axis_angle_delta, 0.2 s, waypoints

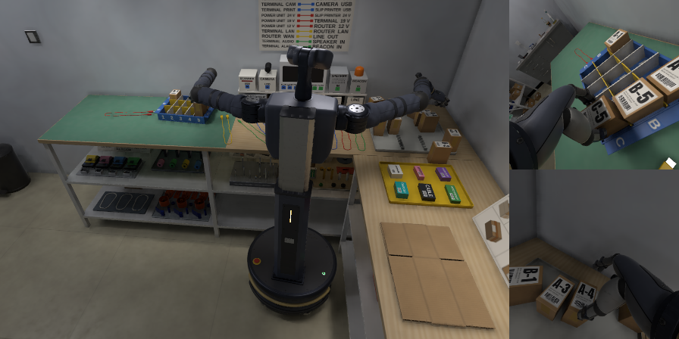R 648 -685 165, 28 -12 -95, 18 -97 17, 90, tips 15 -6 124, 24 99 126, 7 99 125, -10 40 66, -21 40 59. L 517 687 130, 0 0 -100, 1 -100 0, 48, tips 16 -15 124, 24 -78 125, 7 -78 125, -10 -43 56, -22 -42 51. Base. Camera -1243 -120 1091, 76 20 -62, 23 -97 -3

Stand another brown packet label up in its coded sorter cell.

right position: 0.0 0.0 0.0; rotation: 0.77 0.44 -0.47 0.3; gripper: 9.0; thumb: 0.0 0.0 0.0; index: 0.0 0.0 0.0; middle: 0.0 0.0 0.0; ring: 0.0 0.0 0.0; little: 0.0 0.0 0.0
left position: 0.0 0.0 -2.4; rotation: 0.85 -0.53 0.01 0.5; gripper: 3.4; thumb: 0.1 -2.5 -0.5; index: -0.1 1.3 -0.2; middle: 0.0 1.2 -0.3; ring: 0.0 0.0 0.0; little: 0.1 0.1 0.1
base: 0.0 0.0 0.0
